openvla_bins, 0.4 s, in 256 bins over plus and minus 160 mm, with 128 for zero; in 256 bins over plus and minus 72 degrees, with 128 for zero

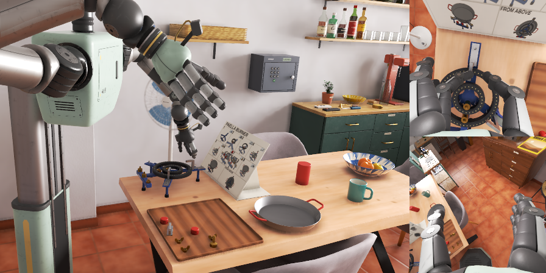R 21 -82 772, 76 62 20, -14 46 -88, 126, tips 0 -75 145, 23 74 147, 0 74 147, -23 74 147. L -63 87 1858, 23 85 48, 48 33 -81, 16, tips 0 18 144, 23 -84 142, 0 -16 146, -23 -83 142. Base. Camera 789, 6 -95 -29

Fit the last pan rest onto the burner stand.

129 129 127 128 128 128 255 128 128 128 128 128 128 128 128 128 128 128 128 120 142 56 120 108 123 48 128 127 128 128 121 122 128 128 129 128 119 122 128 128 128
